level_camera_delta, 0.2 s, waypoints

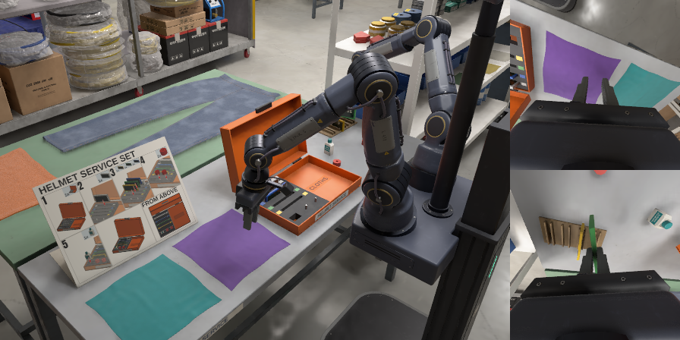R 376 836 1789, -22 97 12, -46 1 -89, 7. L -12 794 975, -9 99 4, -46 0 -89, 25. Base. Camera 976, 0 54 84, 100 0 0

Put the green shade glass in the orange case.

R477501447499485500493 L500500500 B500500500
